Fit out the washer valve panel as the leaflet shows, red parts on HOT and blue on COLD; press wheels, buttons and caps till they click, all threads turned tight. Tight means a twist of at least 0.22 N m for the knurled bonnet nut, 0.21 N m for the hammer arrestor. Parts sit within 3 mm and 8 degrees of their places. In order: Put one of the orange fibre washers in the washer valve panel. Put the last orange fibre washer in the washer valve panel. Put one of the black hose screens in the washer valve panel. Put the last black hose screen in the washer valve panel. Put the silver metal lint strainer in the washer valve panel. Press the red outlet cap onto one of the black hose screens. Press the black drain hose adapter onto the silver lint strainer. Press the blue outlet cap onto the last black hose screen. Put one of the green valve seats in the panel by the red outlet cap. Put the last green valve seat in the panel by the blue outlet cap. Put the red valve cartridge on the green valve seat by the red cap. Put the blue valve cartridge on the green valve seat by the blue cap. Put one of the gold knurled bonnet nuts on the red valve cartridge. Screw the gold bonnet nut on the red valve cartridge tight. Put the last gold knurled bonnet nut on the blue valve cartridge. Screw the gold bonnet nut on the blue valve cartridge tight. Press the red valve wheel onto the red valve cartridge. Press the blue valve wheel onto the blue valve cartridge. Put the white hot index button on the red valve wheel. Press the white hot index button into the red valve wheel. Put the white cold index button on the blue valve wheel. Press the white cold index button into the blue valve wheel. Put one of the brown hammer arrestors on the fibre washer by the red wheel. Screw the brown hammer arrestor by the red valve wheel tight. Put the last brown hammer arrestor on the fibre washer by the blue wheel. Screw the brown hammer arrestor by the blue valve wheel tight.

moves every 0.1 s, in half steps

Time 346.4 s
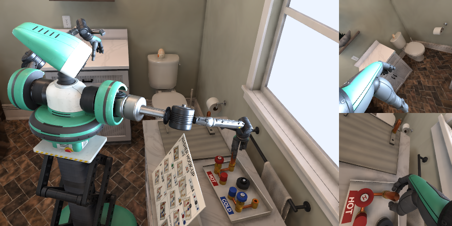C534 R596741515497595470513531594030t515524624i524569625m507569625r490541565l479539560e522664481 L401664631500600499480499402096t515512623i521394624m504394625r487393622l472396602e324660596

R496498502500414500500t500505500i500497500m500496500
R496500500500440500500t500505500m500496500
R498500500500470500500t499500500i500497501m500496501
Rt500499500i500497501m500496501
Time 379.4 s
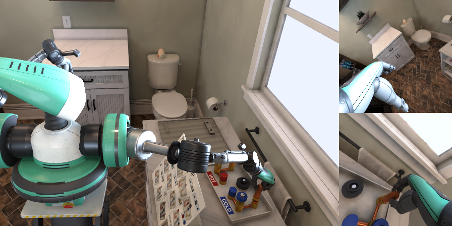C534 R613735457501600499599500514017t515532623i523565625m505563624r490543556l478541551e528648407 L382664553501600499508499400096t515512623i521394624m504394625r487393622l472396602e319661498

hold
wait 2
R504502501
R506506502
R504508501
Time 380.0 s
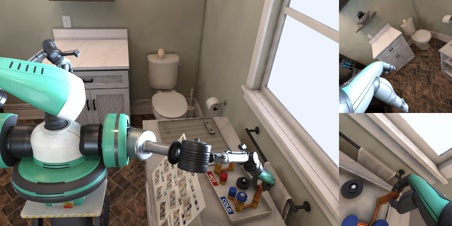C534 R614736457500600499599500514017t515532623i523565625m505563624r490543556l478541551e529649408 L382664553501600499508499400096t515512623i521394624m504394625r487393622l472396602e319661498

R500510500
R500510500
R500510500
R500510500
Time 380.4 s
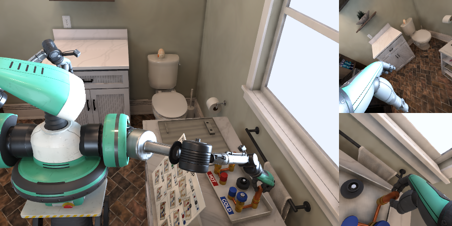C534 R614739457500600499599500514017t515532623i523565625m505563624r490543556l478541551e530650409 L382664553501600499508499400096t515512623i521394624m504394625r487393622l472396602e319661498

R499508497
R500502500
R500498500t502525490i498487496m501491496
hold
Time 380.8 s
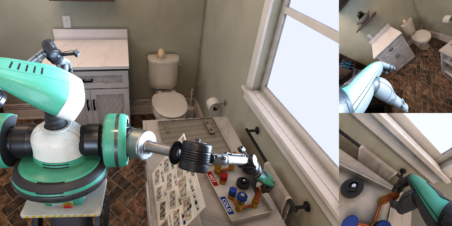C534 R614740457501600499599500514017t515531624i523564625m505563624r490543556l478541551e530650409 L382664553501600499508499400096t515512623i521394624m504394625r487393622l472396602e319661498

hold
hold
hold
hold
R502500501500530500500t501521493i499489497m500492497
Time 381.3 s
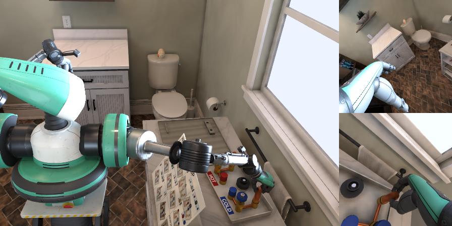C534 R614740457501600499599500514017t515531624i523564625m506563624r490543556l478541551e530650409 L382664553501600499508499400096t515512623i521394624m504394625r487393622l472396602e319661498

R502500501501562498500t501518494i499490497m500494497
R502500501501586498500t501516495i499492498m500495498
R502500501500602500500t503515495
R503500499500610500500t503514496i498493498m500495498
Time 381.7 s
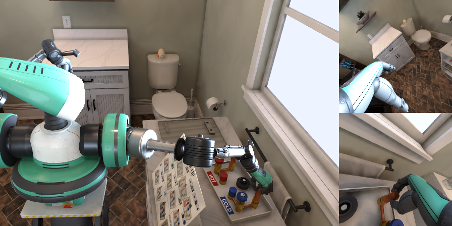C534 R614740457501600500590499456018t513531624i524563625m507564624r490543556l478541551e534652418 L382664553501600499508499400096t515512623i521394624m504394625r487393622l472396602e319661498

R503500499498612499500t504514496i498494498
R502500501498612499500t504514496
R500500500498608499500i499495498m500496499
R500500500498594499500t505514496
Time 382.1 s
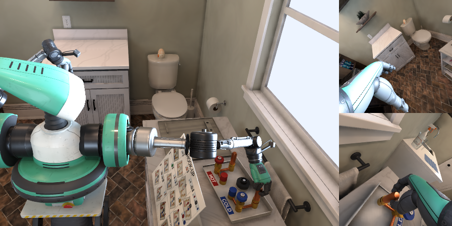C534 R614740457501600500528499404018t513530624i523563625m507564624r490543556l478541551e540661437 L382664553501600499508499400096t515512623i521394624m504394625r487393622l472396602e319661498

R499500497500572500500t504510497i499496499m500497499
R499500497504522499500t501503500i500498500m500499500
R501500496510470501500t499499500i499500500m500501500
R502500494523428506500t499498500i500501500m500501500e496462397
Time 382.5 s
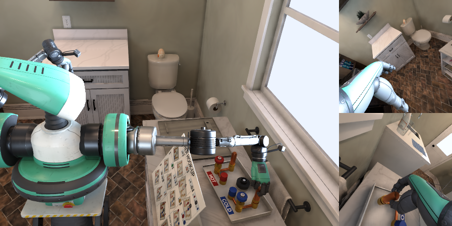C534 R614740457500600503509503400021t514529624i523564625m507564625r490543556l478541551e540664442 L382664554501600499508499400096t515512623i521394624m504394625r487393622l472396602e319661498

R504502495531406513500t499498500i500502500m500502500
R506502496532398517500t499498500i500502500m500502500
R507502498527394520500i500502500
R506502502514394515500i500501500
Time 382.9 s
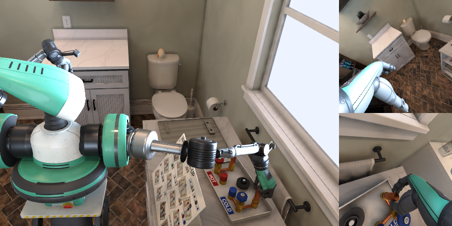C534 R614740457479596518572527436026t513526624i523566625m507567625r490543556l478541551e537659422 L382664553501600499508499400096t515512623i521394624m504394625r487393622l472396602e319661498

R504500506504394506500
R502498507502394501500t500499500r500499501l500499501
R501498504500396500500r500499502
R501500504500396500500
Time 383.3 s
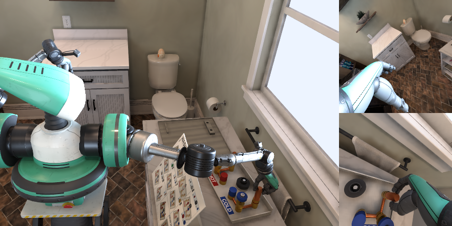C534 R614740457470595497595530506027t513525624i523567625m507567625r490542557l478541552e535662416 L382664553501600499508499400096t515512623i521394624m504394625r487393622l472396602e319661498

R499500504500394500500t501499500i500501500m500501500r500499502l500500502
R499500504500394500500t501500500
R497500503500394500500r500500502
R494500504500394500500r500500502l501499502
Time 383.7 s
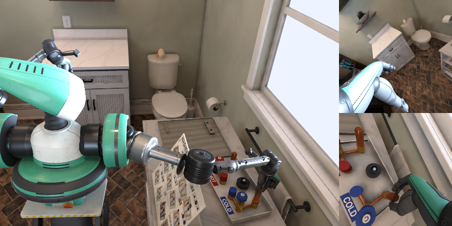C534 R614740457480595476562531572029t514524624i523568625m507568625r490541559l478541553e536670418 L382664553501600499508499400096t515512623i521394624m504394625r487393622l472396602e319661498

R494498504500398500500t501500500i501498500m500498500r500499507l501498506
R495498502500416500500i501496500m500496500
R497498501498444499500
R500498500498490499500i500496500m500496500
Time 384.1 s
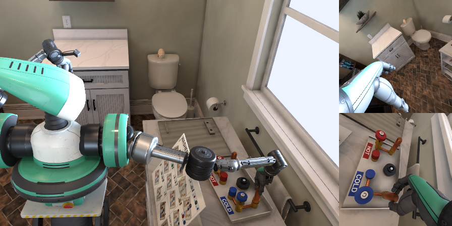C534 R614740458498595469510531595026t515524624i524565625m507565625r490540565l479539559e538673426 L382664553501600499508499400096t515512623i521394624m504394625r487393622l472396602e319661498

R503500499500534500500i500496500m500496500
R504500495500572500500i500496500m500496500
R506498496500596500500i500501500m499500500
R505500493501606498500t501507499i499499499m499498499
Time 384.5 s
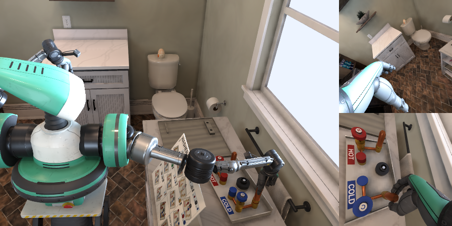C534 R614740458483595473551531580024t515524624i524562625m507563625r490540566l479539559e536671420 L382664553501600499508499400096t515512623i521394624m504394625r487393622l472396602e319661498

R505500493501608498500t501512498i499496499m499496498r500500497l501501498
R502500494501608498500t501515496i499493498m500493497
R502500494500608500500t502513497i499493498r500500497l501501497
R499500496500608500500t502513497i499492498m500492497r500500497l501500497
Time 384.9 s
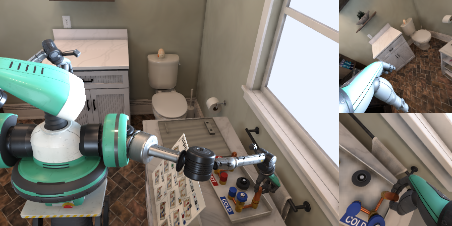C534 R615740457470595493593530519021t514527624i524562625m506563625r490540563l479540557e535663416 L382664553501600499508499400096t515512623i521394624m504394625r487393622l472396602e319661498

R498500495500608500500m500491497r500500497e505480517
R498500495500606500500r500500497l500500498
R495500496500606500500t503513497r500500497l500500498
R494500498500608500500
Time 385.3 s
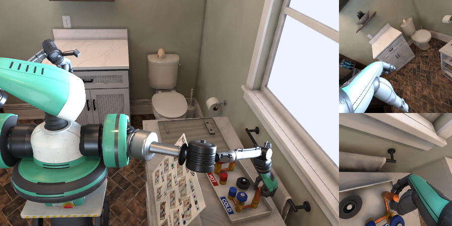C534 R615740456476596517579529446021t514527624i524561625m507563625r490540559l479540554e536659421 L382664553501600499508499400096t515512623i521394624m504394625r487393622l472396602e319661498

R494500500502608501500r500501498l500501498
R494500500502608501500
R493500502500608500500
R492500504500608500500r499501499l500501499
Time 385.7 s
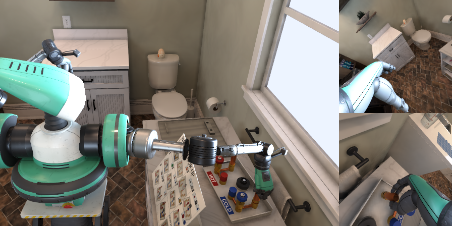C534 R614740456497596529515529406021t513527624i524561625m507563625r491541558l479540552e539661430 L382664553501600499508499400096t515512623i521394624m504394625r487393622l472396602e319661498

R492500506502604501500
R494500506503584499500
R498500506502558501500t503510498i499495499m500494498r500501499
R501500504502512501500t501503499i499498499m500498499r501500500
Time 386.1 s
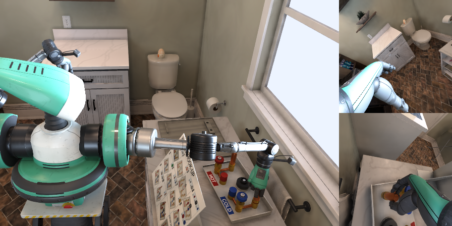C534 R613741456515596526457530415021t514527624i524561625m507563625r490542557l478541552e540665439 L382664553501600499508499400096t515512623i521394624m504394625r487393622l472396602e319661498

R503500503502464501500t500499500i500501500m500501500
R506500502502426501500t499498500m500501500r500499501
R508500503502404501500t499498500i500501500m500502500
R508500503501396503500t499497500i500501500m500502500e490484450
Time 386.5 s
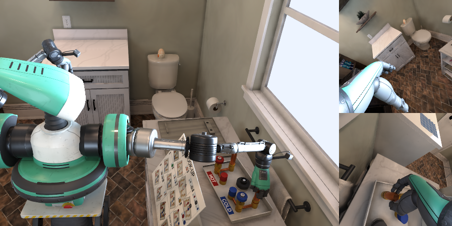C534 R614741457501596530501530404025t514525624i525564626m506565626r490541557l478541552e539661432 L382664553501600499508499400096t515512623i521394624m504394625r487393622l472396602e319661498

R505500504501394503500t500497500i500503500m500504500e490490450
R505500504502394501500t500499500i500503499
R505500504500394500500
R503498503500394500500i500503500m500502500r500500502l500499501
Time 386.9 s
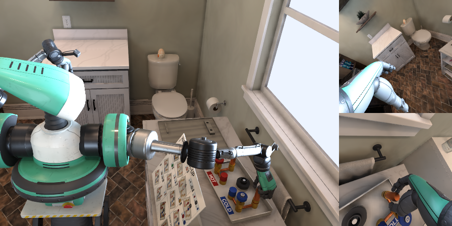C534 R614741457478595521569530434030t514523624i525567625m506569626r490541557l478541552e537659423 L382664553501600499508499400096t515512623i521394624m504394625r487393622l472396602e319661498

R503498503500394500500t501501500i499502500m500501499r500500504l500499503
R502500505500394500500r500499503l500499503
R500500506500394500500l501498503
R501500504500392500500r500500502l501499505
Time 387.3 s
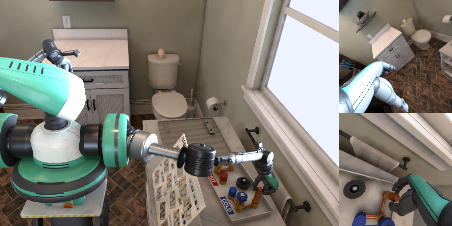C534 R614741458470595498595530504031t514524624i524569625m506570625r490540561l478540555e535662417 L382664553501600499508499400096t515512623i521394624m504394625r487393622l472396602e319661498

R499500504499392502500r500500502
R499500504500394500500r500500502
R496500505500394500500r500500502
R495498502500392500500r500500502l500500501
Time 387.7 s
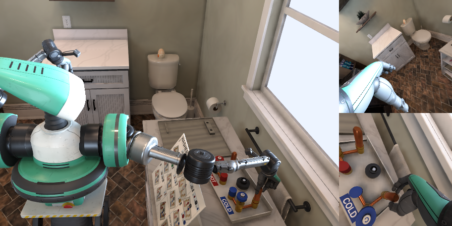C534 R614741457480595477563531571031t514524624i524569625m506570625r490540563l479539559e536669418 L382664553501600499508499400096t515512623i521394624m504394625r487393622l472396602e319661498

R495498502500396500500t501502500i500499500m500498500r500500503
R495500502500414500500t501500500i500496500m500496500
R496500501498438499500
R498498499498466499500i500496500m500496500
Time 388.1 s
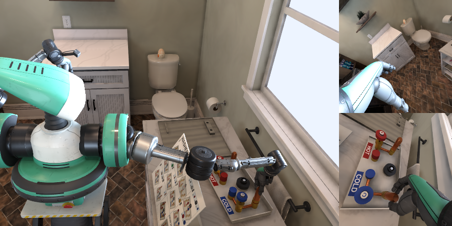C534 R614741458498595469508531595028t516524624i524566625m506567625r490540566l479539560e538673427 L382664553501600499508499400096t515512623i521394624m504394625r487393622l472396602e319661498

Ri500496500m500496500
Ri500496500
Ri500496500m500496500
R500500500500504500500i500501500m500496500
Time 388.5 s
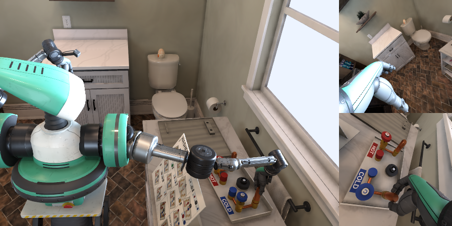C534 R614741458500595469504531595025t516523624i524563625m506563625r490540566l479539560e538673428 L382664553501600499508499400096t515512623i521394624m504394625r487393622l472396602e319661498

R501500498500522500500m500499500
R503500497500546500500t500507499i500497499r500500499
R504500495500574500500t501512498i499494499m500497499r500500497l500500497
R504500495500596500500t501512498i499493499m499495498l501500497
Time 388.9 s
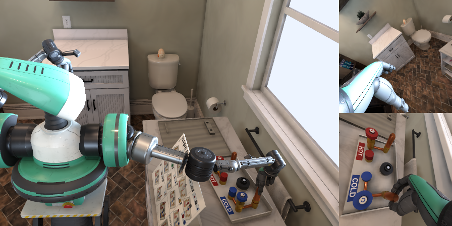C534 R614741458489595471535531588022t515525624i524562625m507563625r490540565l479539559e537672422 L382664553501600499508499400096t515512623i521394624m504394625r487393622l472396602e319661498

R504500495501606498500t502512497i499494498m499493497r500500497
R504500495501608498500t502512497i499493498r500500497l501501497
R502500494500608500500
R500500494500608500500r500500497
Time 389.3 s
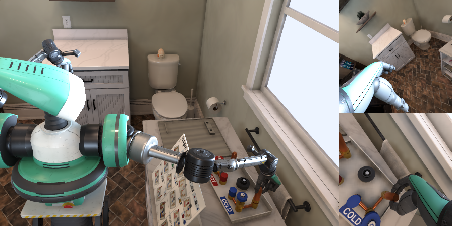C534 R615741457472595488588531537021t514527624i524562625m506563625r491540561l479540555e535665416 L382664553501600499508499400096t515512623i521394624m504394625r487393622l472396602e319661498

R500500494500606500500t503512497r500500497l500500498
R498500495500606500500
R496500494500608500500m500493497r500501497l500500498
R495500496500608500500e511498529
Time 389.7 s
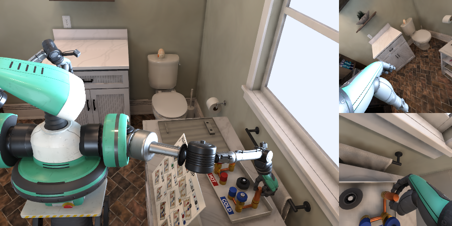C534 R615741457473595512588530463021t514527624i524562625m506563625r491540558l479540553e536659419 L382664553501600499508499400096t515512623i521394624m504394625r487393622l472396602e319661498

R494500498500608500500
R494500500500608500500r499501499l500501499
R494500500500608500500
R493500502500608500500
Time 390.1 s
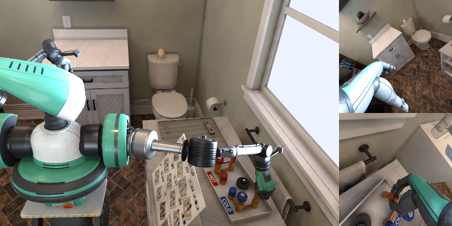C534 R614741456491595528534530411021t514527624i524562625m506563625r490541557l479541552e538660427 L382664553501600499508499400096t515512623i521394624m504394625r487393622l472396602e319661498

R493500502502606501500r500501499l500501499
R494500504502602501500
R496500505501586503500
R496500505502558501500t503509498i499494498m500494498r500501500
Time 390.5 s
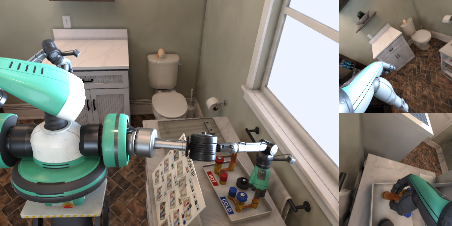C534 R614741456512595527465530411021t514527624i524562625m506563625r490542556l478542551e540664437 L382664553501600499508499400096t515512623i521394624m504394625r487393622l472396602e319661498

R501500504502510501500t501503499i499498499m500498499r499500500
R504500501502466501500t500499500i500501500m500501500r500499500
R506500500502428501500t499498500i500501500r500499500
R506500500499402502500t499498500i500501500m500502500
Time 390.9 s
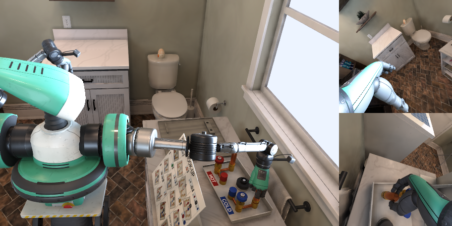C534 R614741456507595530482530406024t515525624i524564626m506564625r490542556l478542551e540663435 L382664553501600499508499400096t515512623i521394624m504394625r487393622l472396602e319661498

R508500503499394502500t499497500i500502500m500502500
R507500505502394501500i500502500m500503500
R505498504502394501500t500499500e486490449
R503498503500394500500t500502500
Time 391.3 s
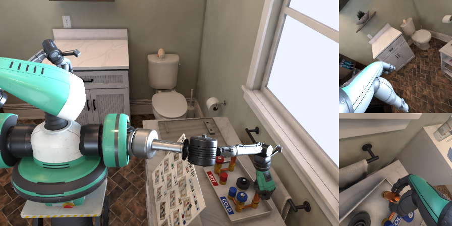C534 R614741457483595525555530422029t514523624i524566626m506567625r490542556l478542551e538659425 L382664553501600499508499400096t515512623i521394624m504394625r487393622l472396602e319661498

R503500503500394500500i500503500m500502500r500499502l500499501
R503500503500394500500t501501500
R502500505500394500500r500499506l501498505
R500500506500394500500l500499504
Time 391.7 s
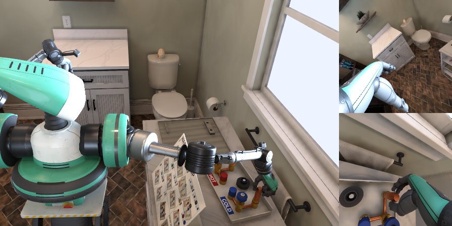C534 R615741457470595505594530485029t515525624i524569626m506569625r490540559l478541553e536660418 L382664553501600499508499400096t515512623i521394624m504394625r487393622l472396602e319661498

R500500506500394500500m501500500l500499503
R501498504500394500500i499500500r500500502l500500502
R497498503499392502500r500500502
R497500503500392500500r500500502l501500502
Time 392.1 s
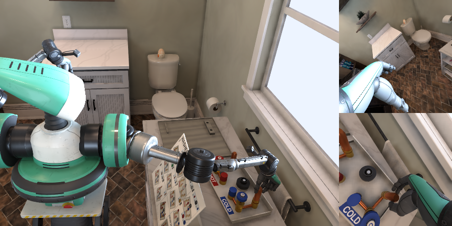C534 R614741457475595481576531557030t515524624i524569626m507569625r490540563l478540556e535667417 L382664553501600499508499400096t515512623i521394624m504394625r487393622l472396602e319661498

R496500505500392500500r500500502
R494500504498396499500t500502500i500496500m500497500r500500502l501499503
R495498502500414500500t500504500i500494500m500495500r500500502
R496498501500438500500t500499500i500494500
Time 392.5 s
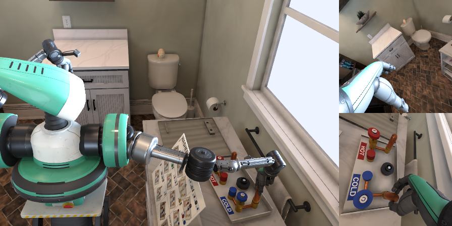C534 R614741458495595470518531593027t515525624i523566626m507566625r490540566l479539559e538673425 L382664553501600499508499400096t515512623i521394624m504394625r487393622l472396602e319661498

R498498499500468500500t500499500i500494500m500495500
R500500500500490500500i500499500m500495500
Rm500495500
Ri500498499m499500500
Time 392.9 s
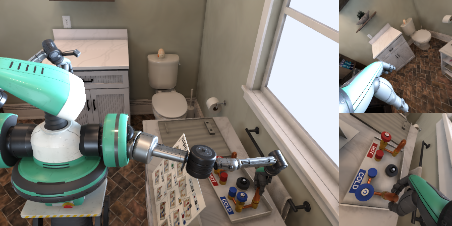C534 R614741458499595469504531595025t515523624i524563626m507561626r490540566l479539560e538674428 L382664553501600499508499400096t515512623i521394624m504394625r487393622l472396602e319661498

Rt500507499i500494499m500498499r500500499l500500499
Rt501511498i499493498m500496498r500500497l500500497
R499500496t501511498
R500500494i499493498m499494498r500500497
Rt501511498r500500497l501501497
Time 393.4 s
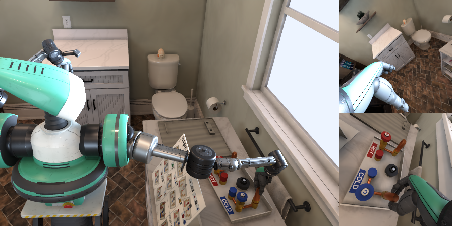C534 R614741458499595469504531595022t515525624i524562626m507562625r490540563l479539557e538674428 L382664553501600499508499400096t515512623i521394624m504394625r487393622l472396602e319661498

Rt501512498i499491498m499493497r500500497
R499500496498500499500t501513497m500492497r500500497
Rt502514497i498490497r500500497l500500498
R502500494498512499500l500500498
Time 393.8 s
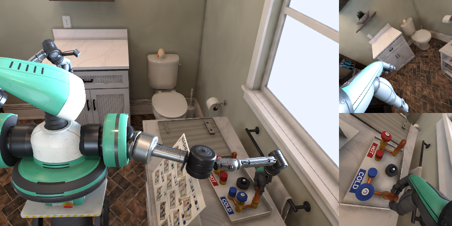C534 R614741458499595469504531595021t515526624i524562626m506562626r490540560l479540554e538673428 L382664553501600499508499400096t515512623i521394624m504394625r487393622l472396602e319661498

R502500494500534500500r500501497l500500498
R503502492500560500500l500501498
R505502491500586500500
R505502491498604499500
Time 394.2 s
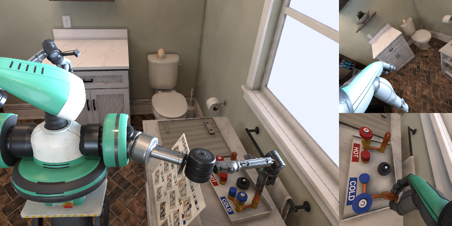C534 R614741458487595473542530585021t514526624i524562626m506562626r491541557l479540552e537672421 L382664553501600499508499400096t515512623i521394624m504394625r487393622l472396602e319661498

R503502491498608499500r499501499l500501499
R501502490500608500500
R499502489500608500500
R497502490500608500500r500502499
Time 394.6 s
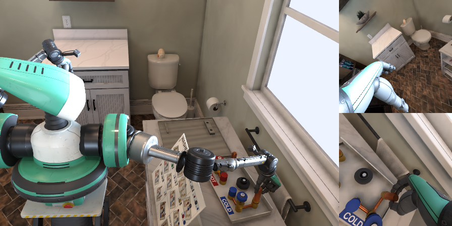C534 R615741457471595491591530528021t515526624i524562626m506562626r490542556l478541551e535664416 L382664553501600499508499400096t515512623i521394624m504394625r487393622l472396602e319661498

R497502490500608500500
R496502492499608502500
R494502494497608501500
R493502495498608499500
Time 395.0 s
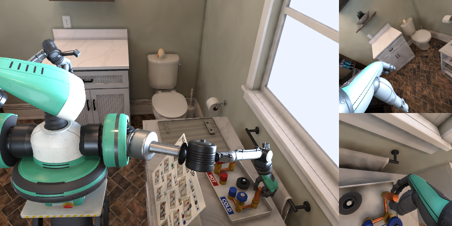C534 R615741456474595515583530454021t515526624i524561626m506562626r490543556l478541551e536658420 L382664553501600499508499400096t515512623i521394624m504394625r487393622l472396602e319661498

R493502495500608500500
R492502497500606500500
R492502499499606502500e511524542
R494502500500606500500e513528547
